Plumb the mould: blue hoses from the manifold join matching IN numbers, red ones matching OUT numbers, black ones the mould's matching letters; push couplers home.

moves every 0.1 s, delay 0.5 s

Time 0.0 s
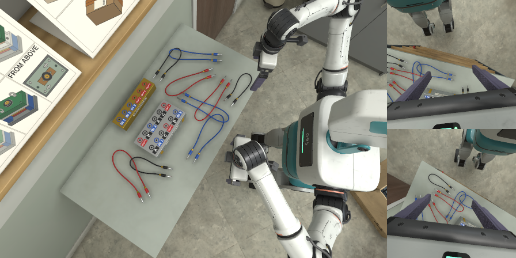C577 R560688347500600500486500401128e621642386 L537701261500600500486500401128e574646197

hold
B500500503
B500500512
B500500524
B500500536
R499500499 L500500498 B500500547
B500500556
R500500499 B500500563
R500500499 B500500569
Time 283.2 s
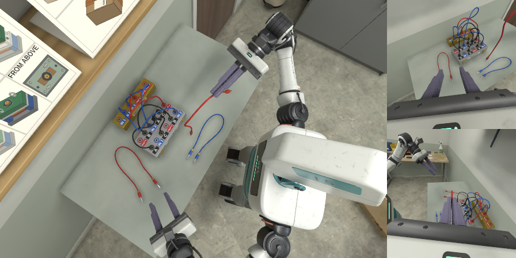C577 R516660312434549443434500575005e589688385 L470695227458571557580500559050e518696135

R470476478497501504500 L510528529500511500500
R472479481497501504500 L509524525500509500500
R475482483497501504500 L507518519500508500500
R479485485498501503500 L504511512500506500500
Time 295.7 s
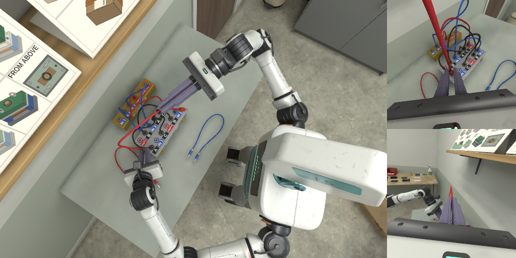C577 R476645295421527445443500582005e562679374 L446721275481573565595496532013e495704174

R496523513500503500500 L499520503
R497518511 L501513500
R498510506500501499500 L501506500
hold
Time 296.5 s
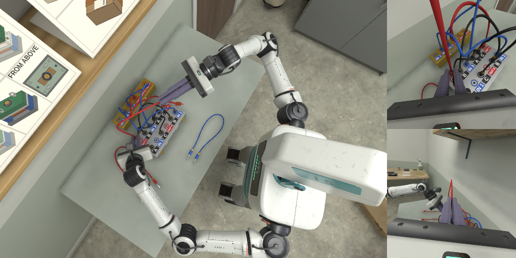C577 R471670310416527453451500587005e575694383 L434737291477572565595500533013e494710191

hold
hold
hold
hold
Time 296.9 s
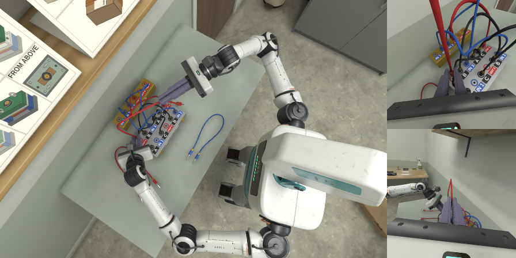C577 R471671311416528453451500587005e575694383 L434738291477572565595500533013e494710191

R500500500500500501500
hold
hold
hold
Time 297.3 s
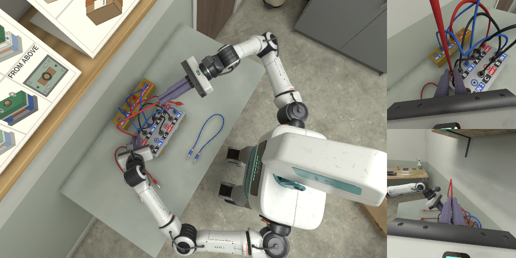C577 R471671311416528453451500587005e574694383 L434738291478572565595500533013e494710191

hold
hold
L500505499
L499510499
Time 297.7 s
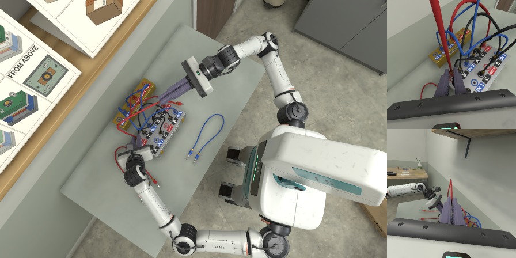C577 R471671311416527453451500587005e575694383 L434738291478572565595500533013e494710191

L499513500
L499512502
L499511502
L500510501
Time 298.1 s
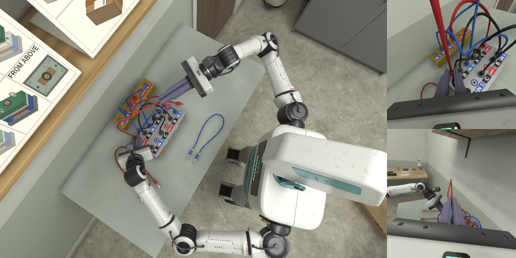C577 R471671311416527453451500587005e575694383 L434738291478572565595500533013e494710191

L500506500
hold
R500500501
hold
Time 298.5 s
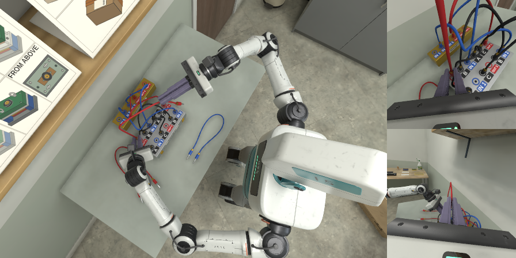C577 R471671311416527453451500587005e575694383 L433743291478572565595500533013e494712191

L500505500
L500511499499500499500
L500519498498500498500
L500528497496500497500
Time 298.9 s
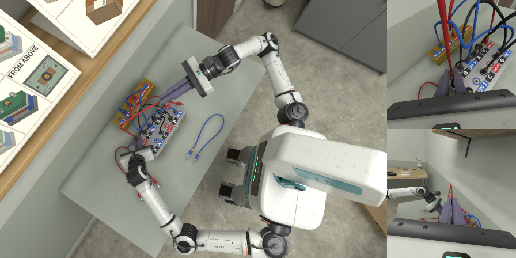C577 R471671311416527453451500587005e575694383 L433745291477572566595500533013e494713190

L500535497494499497500
L500540496493499497500
L500545496493500496500
L500543496
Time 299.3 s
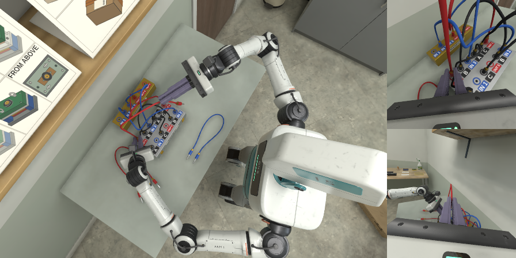C577 R471671311416527453451500587005e575694383 L433745291477571566595500532013e494714190

hold
L500540496492499496500
hold
L500540496
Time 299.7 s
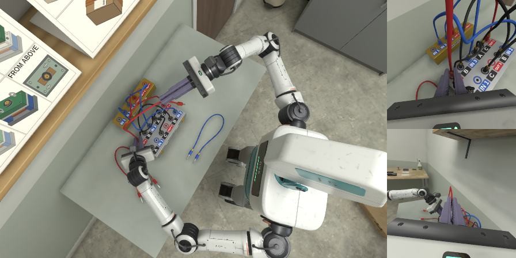C577 R472670310416527453451499587005e575694383 L433748291478572566595499533014e495715191

L500538496
L500521498495500498500
L500503500498500500500
L501498501499500500500
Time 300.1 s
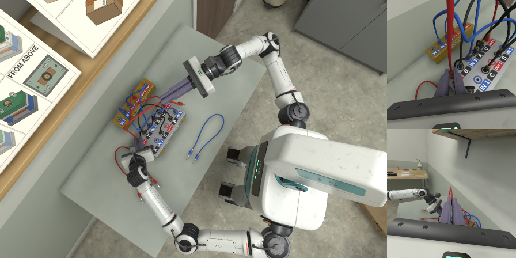C577 R472670310416527453451499587005e575694383 L433749291478571566595499533013e495716191

hold
L500497501
hold
L500498501
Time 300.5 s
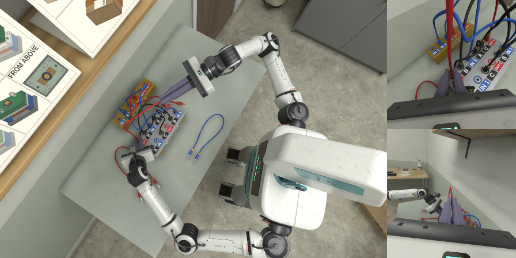C577 R472671311416527453451500587005e575695383 L433749291478572566595499533013e495716190

L500503500
L500510499498500500500
L500518498497499499500
L500527497496499497500
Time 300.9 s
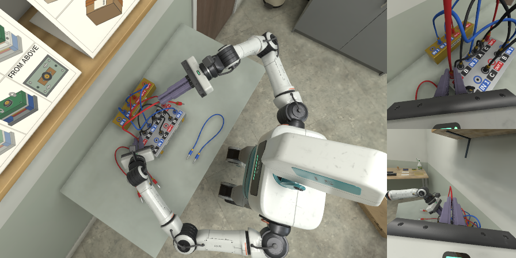C577 R471671311416527453451500587005e575694383 L433749291478572565595499533013e495715190

L500535496495500496500
L500541495493500496500
L500542495
hold
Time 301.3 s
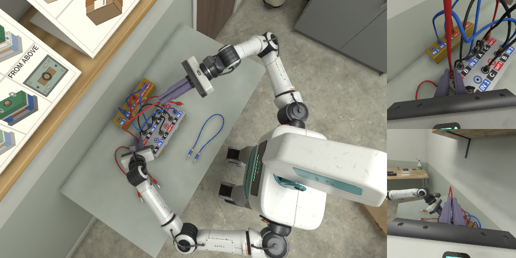C577 R471671310416527453451500587005e575694383 L433749291478573565595499532013e495715191

hold
L500519498496499498500
L500502500500499501500
L500498501
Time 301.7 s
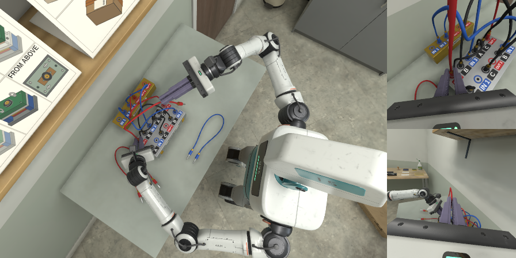C577 R472670310416527453451499587005e575694383 L433750291478573565595499532013e495715191

L500497501
hold
L500497501501500501500
hold
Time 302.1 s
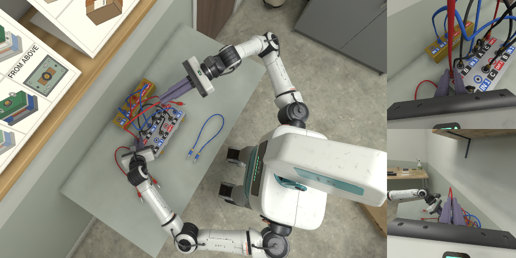C577 R471671311416527453451500587005e575694383 L433750291478573565594499533013e495715191

hold
L500497500501500501512
hold
hold
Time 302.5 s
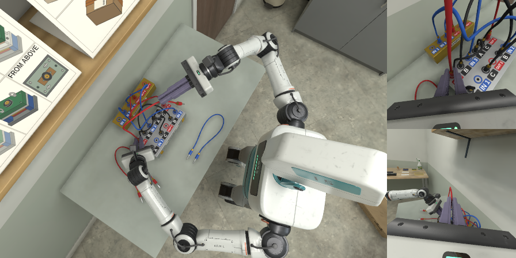C577 R471671311416528453451500587005e575694383 L433750291478573565594499533013e495715190

hold
L501503498
L501500496
L503494493
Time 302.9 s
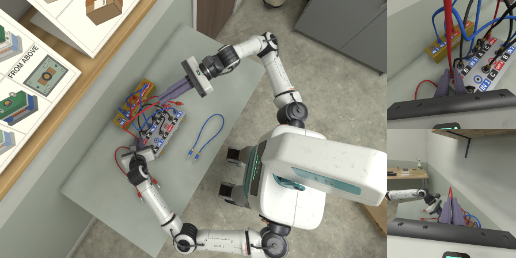C577 R471671311416528453451500587005e575694383 L433750291478573565594500533013e495715190

L505484487
L505475481
L506466479
L508460480500500499523
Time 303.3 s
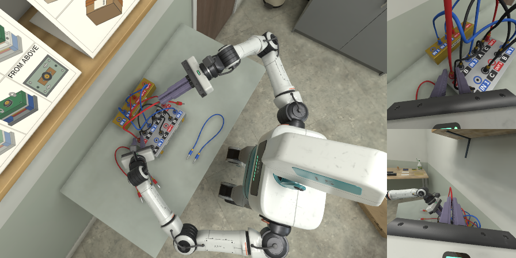C577 R471671311416527453451500587005e575694383 L433748291477572566594500533025e495715190

L511456486501501498500
L515455494502501497500
L523460505505501494500
L531466514507501492500
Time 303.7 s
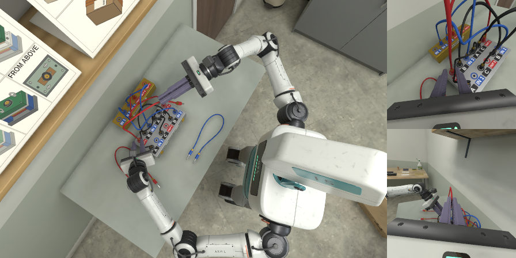C577 R471671311416527453451500587005e575694383 L435740285477572565594500533025e495713184

L540473520509502489500
L547476523511502487500
L549479524512502487500
L549480524512503487500
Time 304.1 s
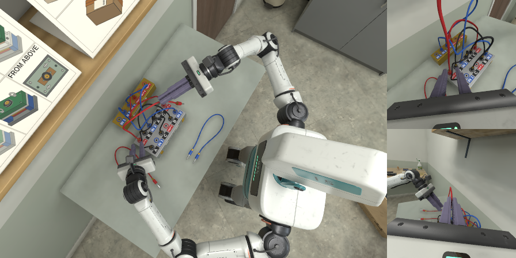C577 R471671311416527453451500587005e575694383 L441720280480571568595496532032e494705179

L549479525513503486500
L548480524512502486500
L544481521511502488500
L537484518509502490500
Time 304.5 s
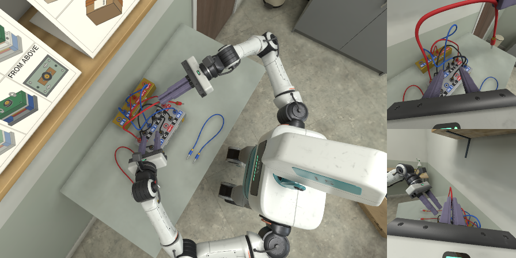C577 R471671311416527453451500587005e575694383 L459708289492562578593476528048e494704179

L525489512506502493500
L514493507504501496500
L506497503
hold
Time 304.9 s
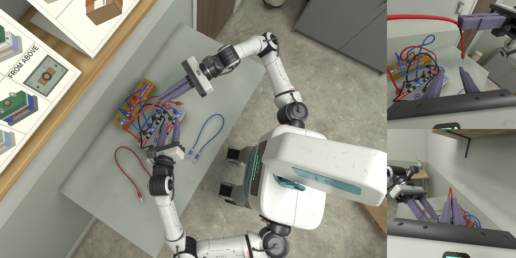C577 R471671311416527453451500587005e575694383 L481700300506547588586453519048e495709180

hold
L500500500
L500500500500500500492
L499499500502500500500
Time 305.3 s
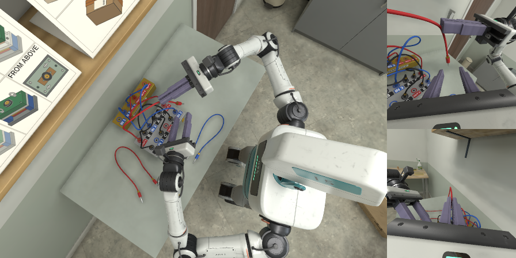C577 R471671311416527453451500587005e575694383 L490695305511539592582444513048e495711182

L497497500504499501500
L494495501508498502500
L491491501512497503500
L488489501515496504500
L488488500516496504500
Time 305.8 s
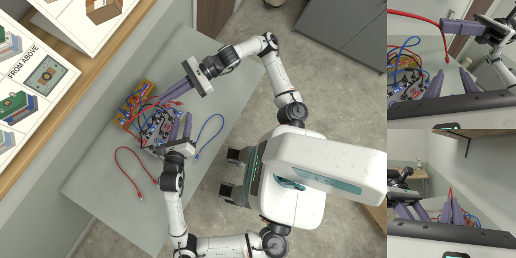C577 R471671311416527453451500587005e575694383 L490695305511539592582444513048e495712182

L488488500516496504500
L488487500517496504500
L488488503515496504500
L490488506513497503500
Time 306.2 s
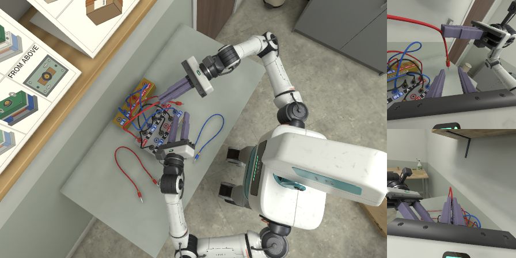C577 R471671311416527453451500587005e575694383 L488693305508528596583446509040e496717180

L492490512509498502500
L495492519505499501500
L498494519
L499497514
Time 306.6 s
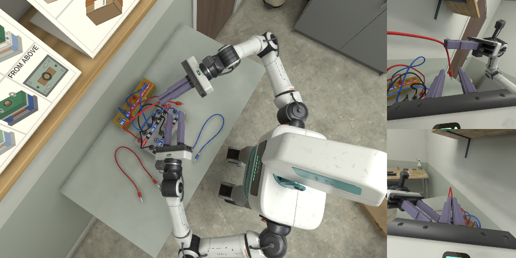C577 R471671311416527453451500587005e575694383 L482687305501504600587450501040e499727178

L499499507
hold
hold
L500500500500500500460
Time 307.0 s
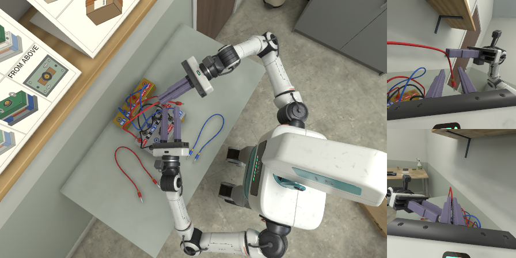C577 R471671311416528453451500587005e575694383 L479683310498490599588453497040e500732184

hold
hold
hold
hold
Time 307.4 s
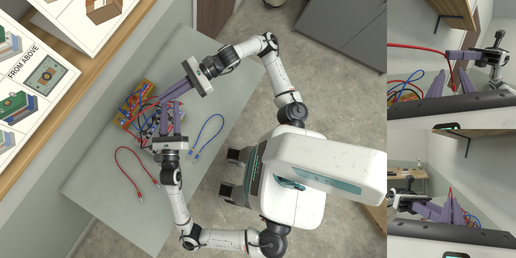C577 R471671311416527453451500587005e575694383 L478682314498490599588453497040e500731188

hold
hold
hold
R500500500500500500517
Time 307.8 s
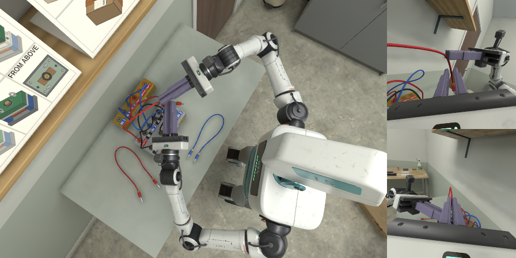C577 R471671311416527453451500587005e575694383 L478682314498490599588453497006e500731188

hold
hold
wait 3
R501500500
R504499502
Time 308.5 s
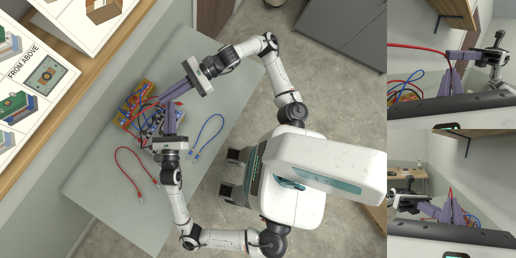C577 R471671311416528453451500587005e575694383 L478682314498490599588453497005e500731188

R508498504
R514497508501500499500
R519499511502499497518
R521504513504497494500 L500500500499500501500
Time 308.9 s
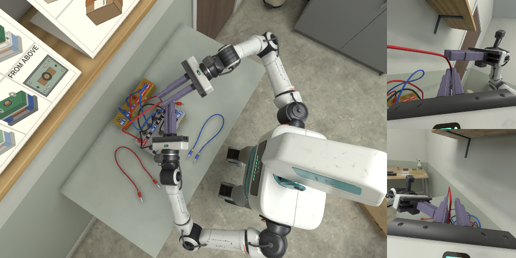C577 R471671311416528453451500587022e575694383 L478682314498490599588453497005e500731188

R519511512506495491500 L500500500497500504500
R516518511508494488500e503493500 L500500500495500507500
R514523510509493486500 L500500500493500510500
R514524510509493485500 L500501500492500513500
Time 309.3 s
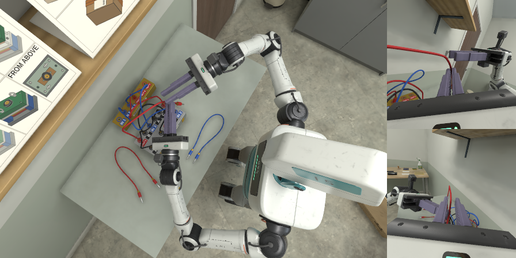C577 R476670313416529453451500587022e578694384 L478682314498490599588453497005e500731188

R513525510510493485500 L500501500491500514500
R513525510510493485500 L500501500492500512500
R513524510510493486500 L500500499493499511500
R512522510509494487500 L499500500495500508500
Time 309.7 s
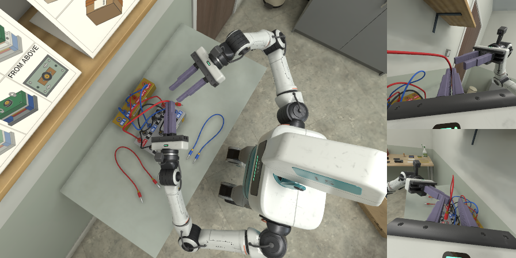C577 R484676319425545451445499583040e582693385 L478682314498495600592460500005e499728187

R511518508508495489500 L500500500497500504500
R507512506506497492500
R504507503503498495500 L500500500500500501500
R502503502
